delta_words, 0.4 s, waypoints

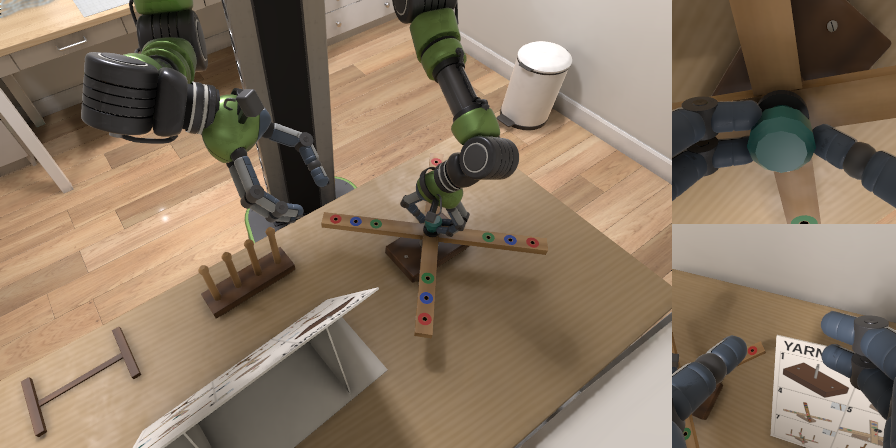R -57 433 379, 69 57 -44, -54 0 -84, 47, tips 0 -33 146, 12 31 146, -12 32 147. L 175 781 584, 0 100 -1, -90 1 43, 27, tips 0 23 129, 12 -21 130, -12 -22 130. Base. Camera 874, -3 80 60, 100 4 0

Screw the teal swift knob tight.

R right 0 tipaway 0 open 1t500500500i500500500m500500500 L right 1 up 1 near 1 cw 59 close 14t500488494i500509496m500509496 B500500500
